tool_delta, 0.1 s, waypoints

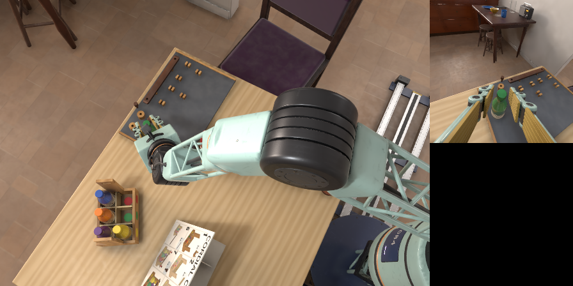R -231 1110 456, -36 68 64, 87 0 49, 41. Base. Camera 1276, 0 94 33, 100 0 0

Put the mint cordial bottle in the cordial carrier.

R500500499500500499460 B500500500
